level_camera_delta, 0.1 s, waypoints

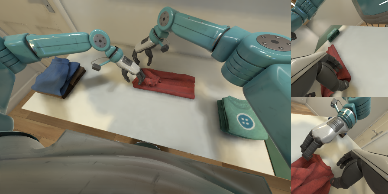R -12 377 410, 3 100 -1, -97 3 22, 42, tips 15 18 124, 21 75 126, 4 76 125. L -60 405 308, 3 100 -1, -98 3 21, 42, tips 15 -19 124, 21 -75 126, 4 -76 125. Base. Head 12 62. Camera 453, 0 88 47, 100 0 0

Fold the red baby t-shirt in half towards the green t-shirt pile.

R488512503500499500501t500500500i500501500 L500500500500499499500t500500500i500499500m500500500 B500500500 E499498
